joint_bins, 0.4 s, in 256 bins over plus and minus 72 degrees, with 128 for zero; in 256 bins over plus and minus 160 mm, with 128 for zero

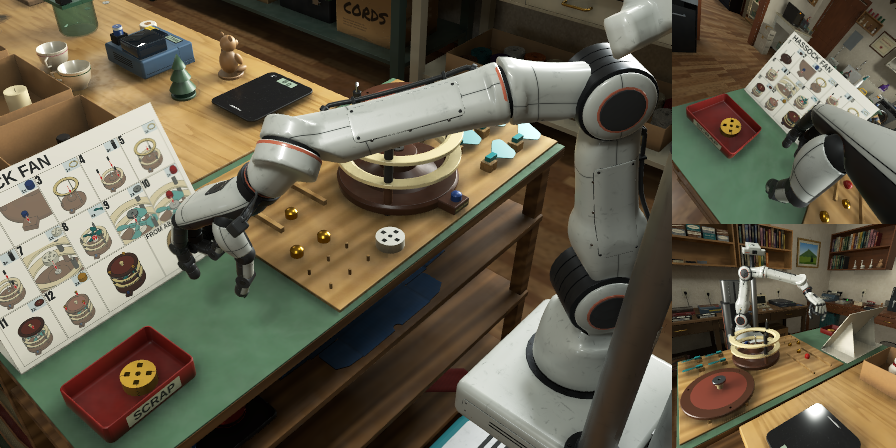R joints -51 3 99 -40 55 31, 476 434 141, 1 3 -100, 95 31 1, 43, tips 21 22 177, 21 111 178, 9 61 105, -14 57 94, -30 56 84. Torso joints 305. Base. Camera -240 860 883, 56 -54 -62, -71 -70 -3

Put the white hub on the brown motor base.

126 117 134 100 165 162 80 128 128 128 128 128 128 128 128 128 128 128 128 128 128 128 128 128 128 128
